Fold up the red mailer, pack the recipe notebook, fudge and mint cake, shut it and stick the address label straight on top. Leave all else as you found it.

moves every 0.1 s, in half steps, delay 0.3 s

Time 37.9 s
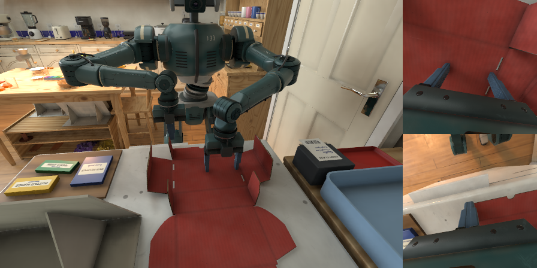C533 R472605398500600500599500514000e397544407 L517612366500600499599501513088e572545416

R507480463
R510482457
R510486453
R512492451
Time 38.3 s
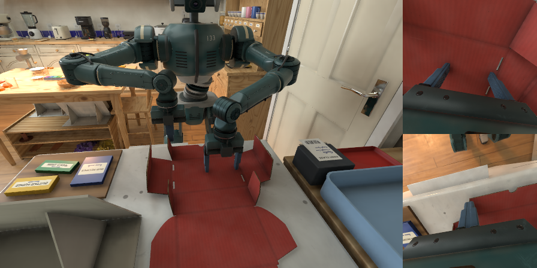C533 R472602393500600501599500514000e399543407 L517612366500600499599501514089e571545416

R512500451
R510508451
R510516453
R508522455
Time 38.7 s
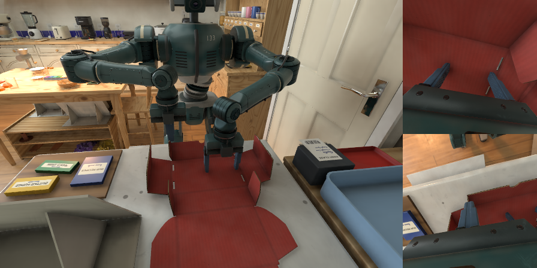C533 R474597385500600501599500514000e402541405 L517612366500600498599501514089e571545416

R507522459
R505490464
R503456462500500500500
R504448436494500499500
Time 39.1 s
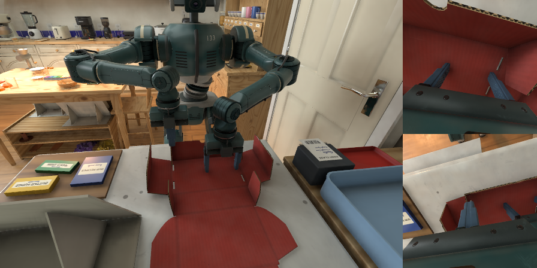C533 R476596376500600499599500514000e406541403 L517612366500600498599501514089e571545416

R509466410490500499500
R511488395486500498500
R512500391486500496500
R512504389484500496500
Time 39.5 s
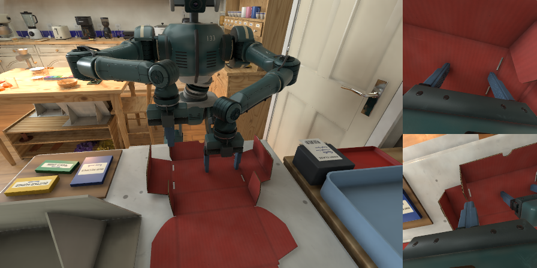C533 R477590367500600498599500514000e410537402 L517612366500600499599501514089e572545416

R512506389484500498500
R513508387484500498500
R512514391484500498500
R509542414488500498500
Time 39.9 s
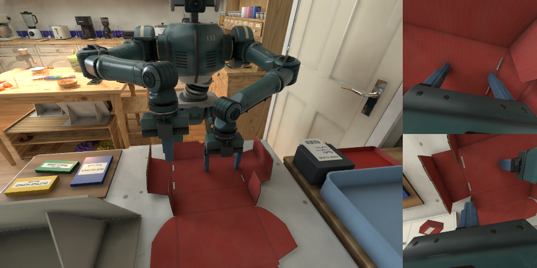C533 R480587342502599486599499514000e424536398 L517612366500600499599501514089e572545416

R507574444492500501500
R504586470
R502578486496500499500
R499550494
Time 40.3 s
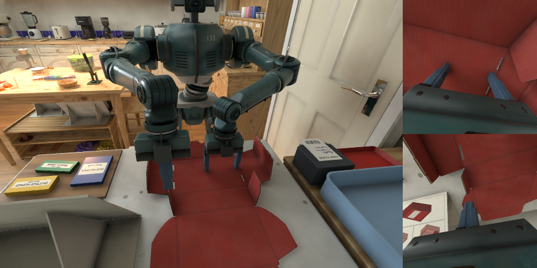C533 R482591324504598478599499514000e438538398 L517612366500600499599501514089e571545416

R499522496
hold
hold
hold
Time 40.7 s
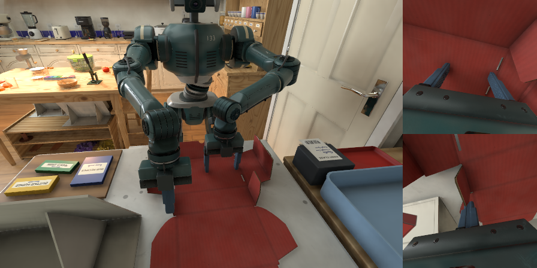C533 R482605321504597476599500514000e443545398 L517612366500600499599501514089e572545416

hold
R501506496
R501508496
hold
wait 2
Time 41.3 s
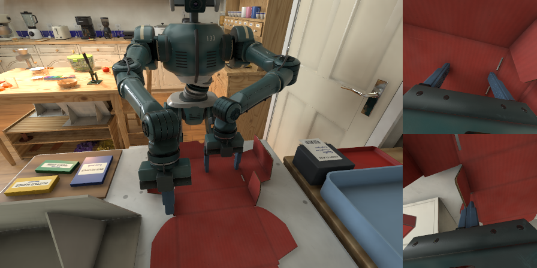C533 R482605321504597475599500514000e443545398 L517612366500600499599501514089e572545416

R500498516
R499494536502498500500
R495490536
R498494530504498501500
R500492530
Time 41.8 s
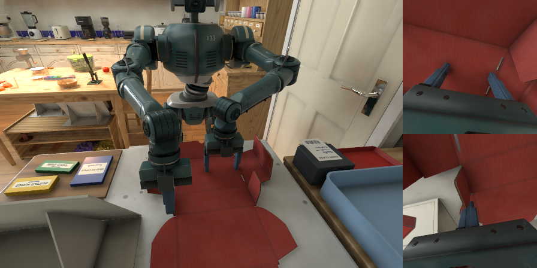C533 R482604323504597474599500514000e435544398 L517612366500600499599501514089e572545416

R500486534
R499488540
R499494542
R496502544
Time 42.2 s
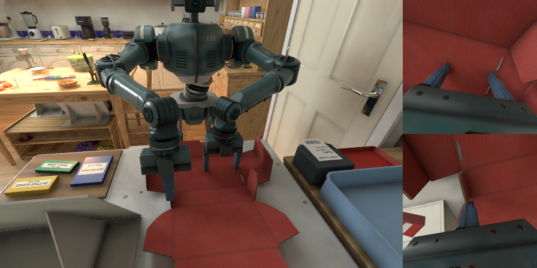C533 R482600328504596474599500515000e429543398 L516612366499600499599501513089e572545416

R496508546
R498514546
R498520546
R497528542
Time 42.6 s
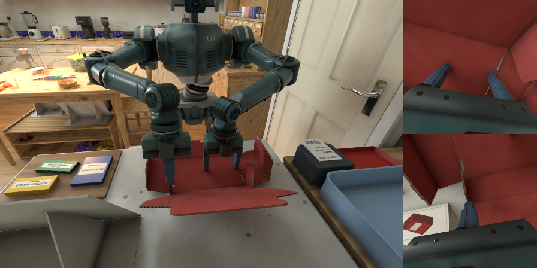C533 R481596336504596474599500515000e422540399 L516612366500600499599501512089e571545416

R495532538
R495528522
L506534501502498498488
L506512501
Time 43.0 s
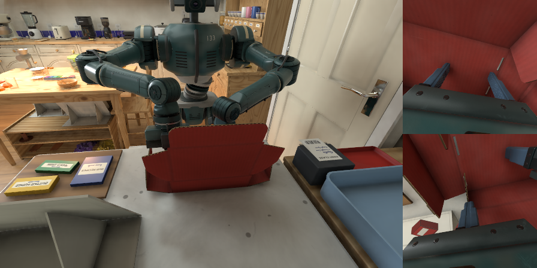C533 R481596346504597474599500515000e415540400 L516612366500600499599501512089e571545416

L504484499504496499475
L503458494
L499438496500498500482
L504444502
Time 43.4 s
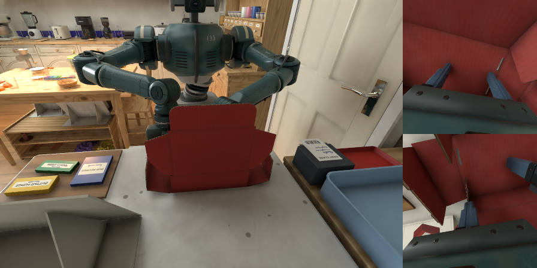C533 R480598349504597475599499515000e413541401 L516612366500600499599500513078e572545416

L509456507500498500483
L513464512
L516470514500500500483
L516472514
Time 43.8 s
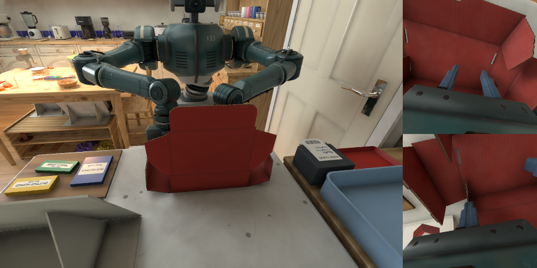C533 R480597349504597476599499515000e413541401 L517601366500600500599500514051e573540416

L518474516502500498484
L518474518
L519474523502500500490
L528478536
